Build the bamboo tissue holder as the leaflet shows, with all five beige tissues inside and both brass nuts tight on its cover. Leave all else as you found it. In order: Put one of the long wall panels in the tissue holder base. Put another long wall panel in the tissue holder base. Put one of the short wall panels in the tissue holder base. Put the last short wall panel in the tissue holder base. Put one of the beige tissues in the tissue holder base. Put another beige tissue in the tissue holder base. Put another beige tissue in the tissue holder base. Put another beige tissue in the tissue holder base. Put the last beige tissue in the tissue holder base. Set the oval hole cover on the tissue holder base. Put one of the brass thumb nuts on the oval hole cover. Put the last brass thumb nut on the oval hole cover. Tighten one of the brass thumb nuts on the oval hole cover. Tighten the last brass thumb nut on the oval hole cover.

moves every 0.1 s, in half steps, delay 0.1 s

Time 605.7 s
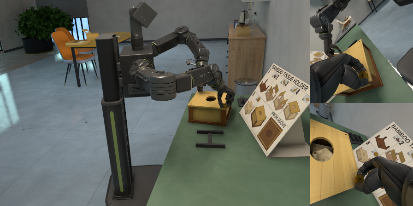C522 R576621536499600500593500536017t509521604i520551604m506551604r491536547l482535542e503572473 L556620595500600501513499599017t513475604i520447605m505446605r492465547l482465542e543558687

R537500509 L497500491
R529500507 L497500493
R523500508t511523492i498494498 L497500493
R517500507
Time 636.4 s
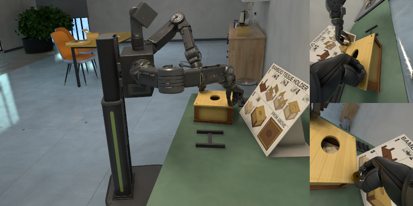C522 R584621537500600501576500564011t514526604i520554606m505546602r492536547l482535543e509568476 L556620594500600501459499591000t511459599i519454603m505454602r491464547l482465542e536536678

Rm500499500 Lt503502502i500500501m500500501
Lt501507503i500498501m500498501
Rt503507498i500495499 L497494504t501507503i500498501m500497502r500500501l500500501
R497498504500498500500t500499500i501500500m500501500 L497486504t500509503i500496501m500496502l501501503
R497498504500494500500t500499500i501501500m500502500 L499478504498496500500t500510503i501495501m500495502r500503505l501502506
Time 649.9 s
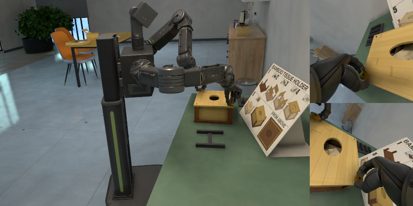C522 R583620539500600501574500567016t513525604i521553605m507555605r491536547l482535543e509568476 L557620597500600500416499446028t513481604i520439605m505441605r491467556l482467550e537531644

Lm500505500
Lt501496500i499502500m500501499
Lt501485497i499507499m500506497r500499498l500499498
Lt502476493i499511497m500510495r500500497l501500498
Lt502477492i499511497m500511495l501500498
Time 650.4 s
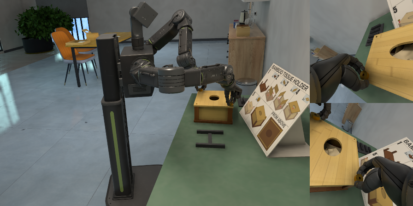C522 R583620539500600501574500567016t513525604i521553605m507555605r491536547l482535543e509568476 L557620597500600500416499446021t513477604i519441605m505446605r491466555l482467550e537531644

Lt501485496i500507499m500509497r500500498l501499498
Rt504524491i498492498m497484492 Lt501486496r500500498l501500498
Lr500500498l500500498
Lr500500498l500500498
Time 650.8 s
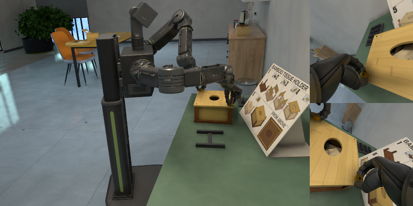C522 R583620539500600501574500567016t513525604i521553605m505554605r491536547l482535543e509568476 L557620597500600500416499446017t513475604i520444605m506446605r492466552l483467547e537531644

hold
Rt504524490m501486493 Lr500500498l500500498
hold
hold
Rt502521492i498493498m499487494 Lr500499498l500499499
Rt502524490i498491497m499486493
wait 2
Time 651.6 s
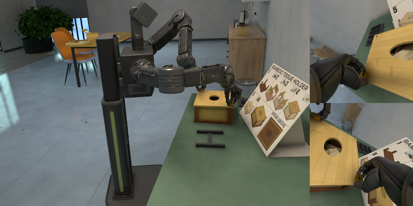C522 R583620539500600501574500567016t513525604i520553605m504554604r491536547l482535543e509568476 L557620597500600500416499446017t513475604i520444605m506446605r492466548l482466543e537531644

Rt502518493i499494498m501489495
Rt502516494i499495498m501490495 L498498502500502500500
L498498502500514500500r500499500l500499500e490490498
Ri499495499 L498498502500526500500
L498498502500538500500
L498498502500544500500
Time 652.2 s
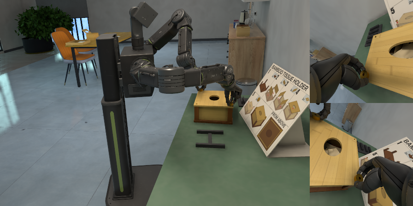C522 R583620539500600501574500567017t513524604i521553605m505554604r491536547l482535543e509568476 L557620597500600500413500451017t514475604i520444605m505447605r492465548l482465543e536530645

Rt501519493i499494498m499488495 L498498502500546500500r500499499
Rt502522492i498493498m499487495 L498500502500546500500t499483494i498508497m499510496
Rt502524490i498492497m500486494 L498498500498546500500t498481493i498510497
L498498500498546500500t497479492i498511497m500511495
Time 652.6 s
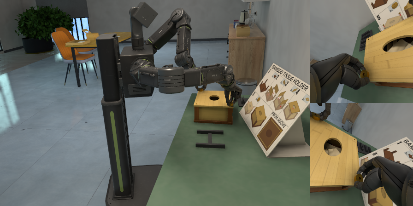C522 R583620539500600501574500567016t513525604i520553605m504554604r491536547l482535543e509568476 L557620597499600500404499472017t517475604i520444605m505447605r492464547l482465543e536529649

L498498502498548500500i499511497
L498498502500546500500t495479492e515522553
L498498502500538498500t494479491
Rt502522491i499494498m499487494 L498498502500528498500e517528542
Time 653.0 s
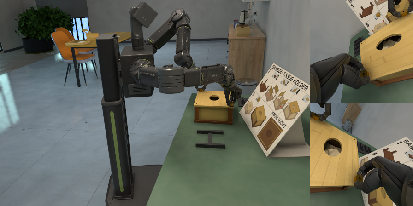C522 R583620539500600501574500567016t512524604i520552605m506554604r491536547l482535543e509568476 L557620597499600500400499496015t519474604i519444605m504448605r492464547l482465543e537530656

Rt502520493i499496499m499489495 L498498502500522500500t491480491
Rt502523491i499495498m499488494 L498498500500518500500
Rt503525490i499493498m499486493 L498498500498518500500t489480492
L498498502498516500500
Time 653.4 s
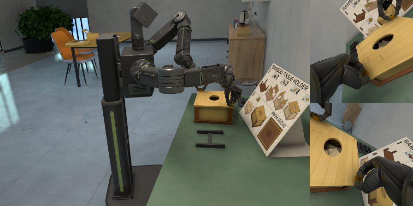C522 R583620539500600501574500567017t512524604i520553605m505554604r491536547l482535543e509568476 L557620597500600500401500510015t520474603i519444605m504448605r492464547l482465543e539533662

L498498502t488480491
L498498502500508500500
hold
Lt498481493
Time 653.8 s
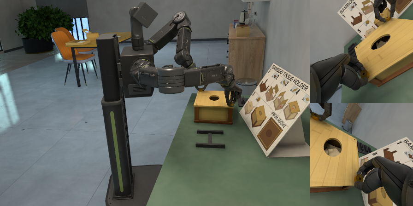C522 R583620539500600501574500567016t512524604i520552605m505554604r491536547l482535543e509568476 L557620597500600500401500516014t510473603i519444605m505449604r492464547l482465543e539534664

hold
hold
hold
Lt500481492
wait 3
L498498500500508500500
L498498500500516500500t501481493i499511496
L498498500500524500500
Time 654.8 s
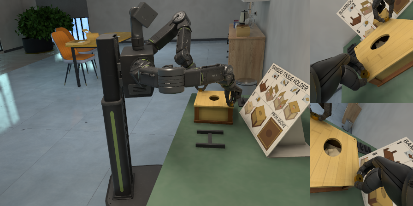C522 R583620539500600501574500567016t512524604i520552605m505554604r491536547l482535543e509568476 L557620597500600500402500519014t510474603i519444605m505449604r492464547l482465543e539534664

L498498500498526500500
L498498500498528500500
L498498500498526500500
L498498500500520500500t498480492m500507496
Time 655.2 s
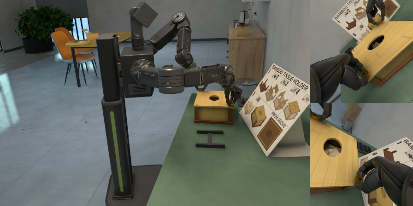C522 R583620539500600501574500567016t512524604i520552605m505554604r491536547l482535543e509568476 L557621597500600500405500532015t513474603i519444605m505450604r492464547l482465543e539535668

hold
hold
Lt501479492i499514496m500507497
Lt505481493
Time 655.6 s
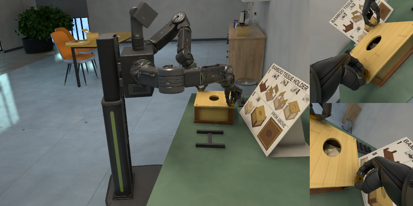C522 R583620539500600501574500567016t512524604i520552605m505554604r491536547l482535543e509568476 L557621597500600500408500538009t508471602i519446604m505453602r492464547l482465543e538536670

Lt506481493i498513496m500506499
Lt507480493i498514496
Lt507479492i498514495
Lt507480493
Lt506485496i499510497m500502500
Lt506490498i500507498m500499501
Lt506493498i500505498m500497501
Lt506495499i500504499m500496501
Rt502513496i499497499m499493497 L498500502500496500500t503497499i499502499m500499500
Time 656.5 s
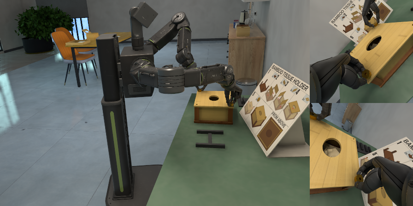C522 R583620539500600501574500567016t512524604i520552605m505554604r491536547l482535543e509568476 L557620597500600500408500539010t509473604i520447605m505454604r492464547l482465543e538535670

Rt501500500i500500501m500499500 L498498502500492500500t499499500i499500500m500502500
Rt500499500i500501500m500501500 L498498502500486500500t499500500i500499500m500502499
Rt500499500i500501500m501501500 L498498502500484500500t500501500i500499500m500500499
Rt500499500i500502500m500502500 L498498502498486500500t501502500i500498500m500498500
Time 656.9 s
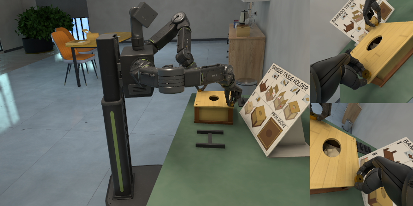C522 R583620539500600501574499567020t511522604i520553605m505555605r491536547l482535543e509568476 L557620597500600500406500535012t508474604i520445605m505454604r492464547l482465543e539535669

R498496502t500498500i500503500m500503500 Lt501503500i500497500m500497500
R498484502t501495500i500506500m500505500r500499501l500499501 L498486502t501506500i500494500m500492501r500501501l500501501
R498466502t501490500i500512500m500511500r500498503 L498466502t502510500i500489500m500485501l500500502e481476505
R492442499t501486500i500516500m500515500r500499505l500498504 L492438509t503514501i500485501m500481501r500502505l500501503
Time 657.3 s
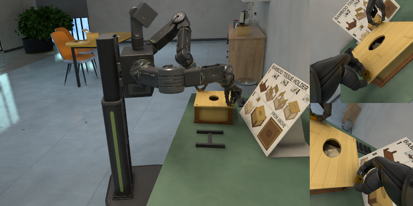C522 R583619539500600501574500567027t512519604i520558605m505560605r491535548l482535543e509568476 L557619597500600499405500530022t509479604i520441605m506448605r492465547l481465544e538534669

R485416491t501486500i500515500m500514500l500499503 L482412523t503516500i500482500m500480500r500501504
R471400481i500510500r500500502l501498503 L464398544t502512500i500489500m500486500l501502504
R455396466r500500502l501499502 L448400564i500496500r500500502
R446408460l501499502 L441412571i500501500
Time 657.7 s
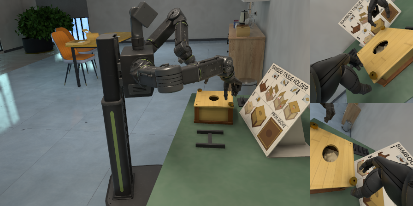C522 R581609538500600501574499567057t513505604i520574605m505574605r491534552l482533547e506567475 L555609599500600499405500530056t512494604i520423605m506427605r492466551l482466547e531529674

R450426461r500500502 L444430565r500500502l500500502
R463448469r500500502l500500501 L457452549t500501500e441492561
R477470482 L474474530r500500502
Rl500500501
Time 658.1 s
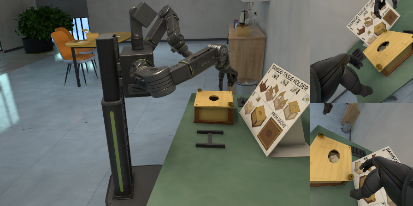C522 R574597532500600501574499567060t513503604i520575605m505575605r491534554l482532549e499569472 L547596609501600499405501530060t512497604i520424605m506425605r492466554l482467550e519525688

Rr500500501l500501501 L495496507
Lr500500501
hold
hold
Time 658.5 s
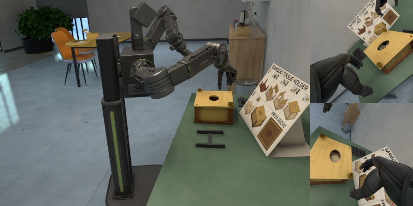C522 R573595531500600501574499567060t513503604i520575605m505575605r491534555l482533550e498569472 L545595611500600499405500530060t512497604i520424605m506425605r492466555l482467550e517525690

hold
hold
hold
hold
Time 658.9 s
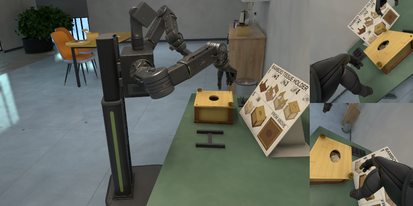C522 R573595531500600501574500567060t513503604i520575605m505575605r491534556l482533550e498569472 L545595611500600499405500530060t512497604i520424605m506425605r492466555l482467550e517525690

hold
hold
hold
hold
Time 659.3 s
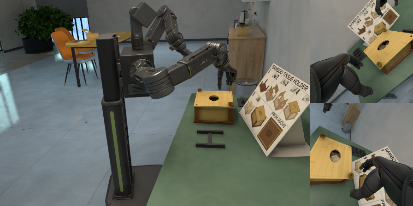C522 R573595531500600501574500567060t513503604i520575605m505575605r491534556l482533550e498569472 L545595611500600499405500530060t512497604i520424605m506425605r492466555l482467550e517525690

done
